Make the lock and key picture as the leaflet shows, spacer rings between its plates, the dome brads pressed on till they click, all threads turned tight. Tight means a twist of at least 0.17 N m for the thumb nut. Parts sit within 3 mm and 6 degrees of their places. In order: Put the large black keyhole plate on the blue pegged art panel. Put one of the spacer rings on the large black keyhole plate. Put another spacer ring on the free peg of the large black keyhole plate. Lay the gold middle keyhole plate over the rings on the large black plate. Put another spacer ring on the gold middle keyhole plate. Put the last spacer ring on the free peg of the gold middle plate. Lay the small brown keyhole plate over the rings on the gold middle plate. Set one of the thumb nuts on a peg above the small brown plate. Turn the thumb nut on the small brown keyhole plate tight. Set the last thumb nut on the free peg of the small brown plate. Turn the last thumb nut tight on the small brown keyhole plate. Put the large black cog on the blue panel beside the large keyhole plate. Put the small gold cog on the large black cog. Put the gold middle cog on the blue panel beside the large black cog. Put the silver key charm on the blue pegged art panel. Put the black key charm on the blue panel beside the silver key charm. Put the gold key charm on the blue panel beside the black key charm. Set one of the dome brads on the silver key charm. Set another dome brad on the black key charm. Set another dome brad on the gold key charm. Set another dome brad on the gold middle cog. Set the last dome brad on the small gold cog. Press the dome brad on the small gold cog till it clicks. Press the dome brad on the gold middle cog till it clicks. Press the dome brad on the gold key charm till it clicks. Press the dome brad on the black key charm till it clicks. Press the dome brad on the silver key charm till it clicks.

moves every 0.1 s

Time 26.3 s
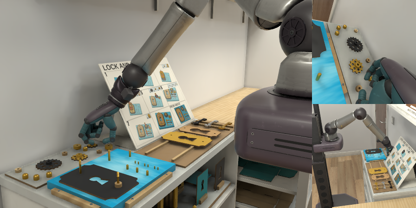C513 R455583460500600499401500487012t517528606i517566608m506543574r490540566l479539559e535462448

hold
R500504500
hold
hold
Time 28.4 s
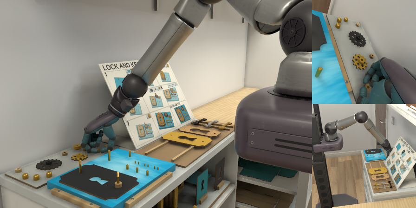C513 R455589460500600500401500489000t517535606i519556608m506543574r490540566l479539559e535468451

Rt500503500i500495500
Rt500495500i499509500
R502500500t500492500i498516500
Rt500491500i498517500
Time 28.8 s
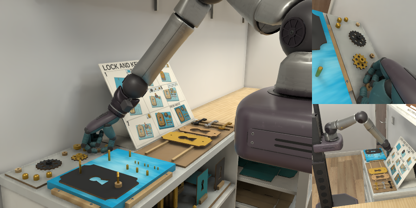C513 R455589460500600500401500489005t517532606i518561607m506543574r490540566l479539559e535468451

R501498500t500494500i498512500
Rt500496501
R500494499t500501500i500499500
R501491499t501505499i501493499m500500497r500500498l500500498
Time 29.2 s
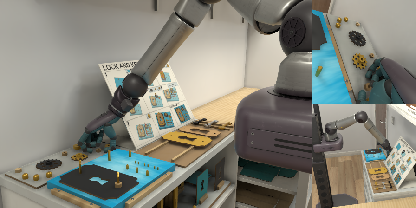C513 R455589460500600500401500489016t517527607i517572607m506543574r490540566l479539559e535468451

R501487499r500500497l501500497
R501486499t500498500i500501501m500500501r500500501l500500501
R501489499t500499500i500501501m500500501r500500501l500500501
Rt500497501i500499501m500501502r500500502l500500502
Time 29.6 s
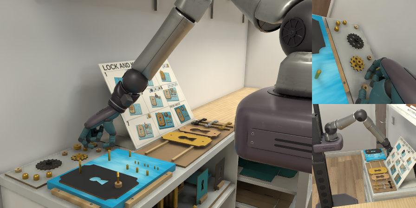C513 R455585460500600500401500489012t518529606i517568607m506543573r490540565l479539559e535465449

Rt499499500i500497500
Rt500499500i500500501m500500501
Ri500500501
hold
Ri500499500
R500499501499506500500
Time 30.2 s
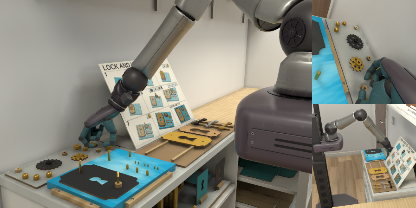C513 R455584460500600500401500489012t518528606i517566608m506543574r490540566l479539560e535464449

R500499502497513500500
R500499504495525500500
R500499505493534501500
R500499506492541502500
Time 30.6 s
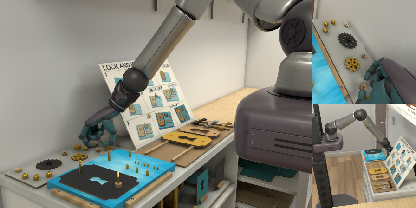C513 R455584461499600496400500510012t518528606i517566608m506543574r490540566l479539560e536463449

R501499506492542502500
R501500505493536502500e513509509
R501500504495528502500e513510509
hold
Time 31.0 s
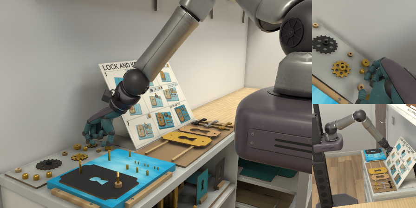C513 R455584462494599489411500545012t518528606i517566608m506543574r490540566l479539560e539465451

R501499500499509501500
hold
hold
R501499499500500500500
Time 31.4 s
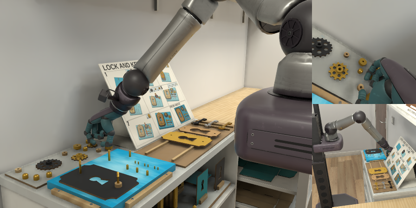C513 R455584463492599488416500555012t518528606i517566608m506543574r490540566l479539560e541467452

hold
hold
R500505500
R500510500
R500513500
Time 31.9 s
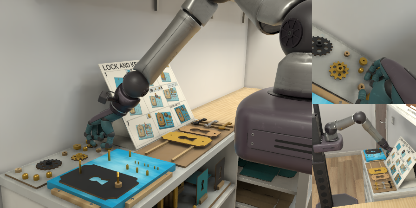C513 R455586463492599488416500555012t518528606i517566608m506543574r490540566l479539560e541468453

R501513499t500505501i501494500
R501509500
R501506499t500504500i501494499
Ri501494500
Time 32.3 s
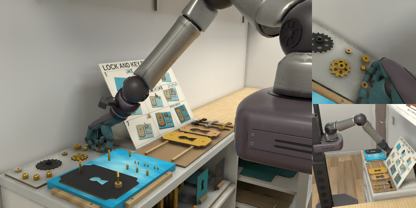C513 R455589463492599488416500555005t518532607i518560608m506543574r490540566l479539560e541471454

Rt500498499i500498499
Rt500501498i500497498m500500498r500500498l500500498
Rm500500497r500500497l501500497
Rt500504499i500497499m500500497
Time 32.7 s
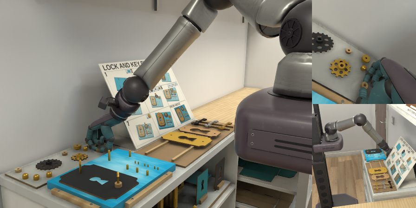C513 R454589463492599488416500555004t518532605i518559607m506543572r490540564l479539557e541472454

Rm500500497r500500497l501501497
R501499500m500500497r500500497
R501495500i501496499m500500497l500500498
R501489500m500500497r500500497l500500498
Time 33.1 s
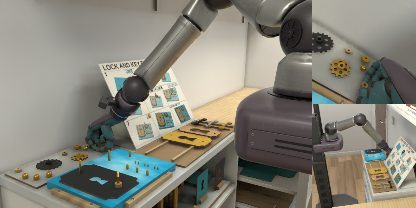C513 R455589463492599488416500555003t518533606i518559608m506543568r490540561l479540555e541471454

R501477498
R500467495m500500497r500501498l500501498
R500462486
R499463474e499464481
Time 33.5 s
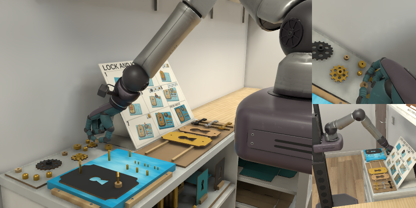C513 R454579461492599488416500555003t518533606i519559608m506543565r490541558l479541552e540463450

R500472458m500501499r499501499
R500482444
R499491433
R499496427
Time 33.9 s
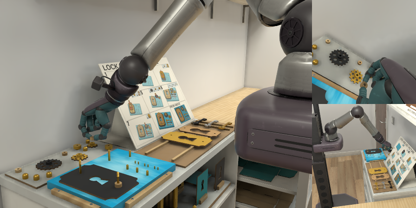C513 R454574444492599488416500555004t518533606i519559608m506544564r490542558l478541552e541457447

R498498425e486509500
R499499428e482510499
R499499439e481509498
R500499454
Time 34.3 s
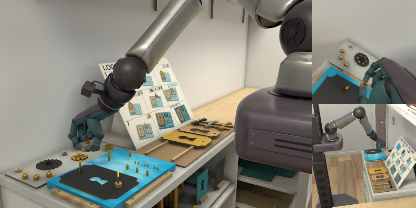C513 R453573425492599488416500555004t518533606i519559608m506544564r490542558l478541552e536459447

R501500472
R501500486
hold
R501499498
